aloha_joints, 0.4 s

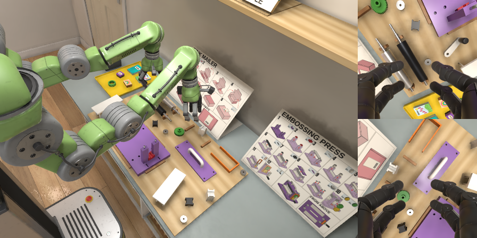R joints -9 19 58 38 108 144 -91, 621 -171 214, 10 -24 -97, -80 -60 6, 41, tips 18 -29 147, 18 29 147, -18 28 147, -18 -28 147. L joints -12 17 72 20 54 -139 35, 592 90 203, 0 -1 -100, -86 51 0, 42, tips 18 29 147, 18 -29 147, -18 -29 146, -18 29 147. Torso joints 735. Base. Camera 119 -595 895, 47 48 -74, 78 -63 9
[-0.203, 0.302, 1.252, 0.342, 0.942, -2.427, 0.602, 0.33, 0.018, 0.029, 0.147, 0.018, -0.029, 0.147, -0.018, -0.029, 0.146, -0.018, 0.029, 0.147, -0.165, 0.336, 1.018, 0.660, 1.879, 2.509, -1.584, 0.33, 0.018, -0.029, 0.147, 0.018, 0.029, 0.147, -0.018, 0.028, 0.147, -0.018, -0.028, 0.147, 0.735, 0.000, 0.000, 0.000]

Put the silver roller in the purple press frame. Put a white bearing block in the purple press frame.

[-0.203, 0.310, 1.243, 0.359, 0.967, -2.459, 0.627, 0.33, 0.018, 0.029, 0.146, 0.018, -0.029, 0.146, -0.018, -0.028, 0.147, -0.018, 0.029, 0.147, -0.165, 0.343, 1.034, 0.644, 1.867, 2.525, -1.600, 0.33, 0.018, -0.029, 0.147, 0.018, 0.029, 0.147, -0.018, 0.028, 0.146, -0.018, -0.028, 0.147, 0.708, 0.000, 0.000, 0.000]
